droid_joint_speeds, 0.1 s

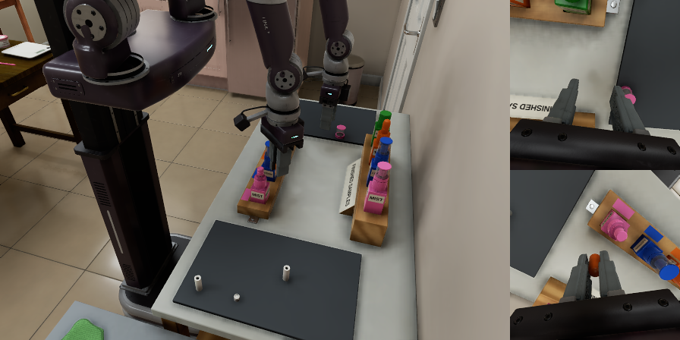R joints -9 22 51 89 -3 17 -33, 394 -141 136, 0 -2 -100, -71 71 -1, 16. L joints -2 54 17 91 2 18 -5, 466 170 91, -1 -1 -100, 10 99 -1, 46. Torso joints 884. Base. Camera 524 -780 646, -22 75 -62, 96 29 1

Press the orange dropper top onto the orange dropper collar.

[-0.86, -0.17, -0.06, 0.11, -0.12, 0.08, 1.38, 0.91, 0.38, 0.43, -0.19, -0.56, -0.03, 0.39, -0.26, 0.51, 0.000, 0.000, 0.000, 0.00]
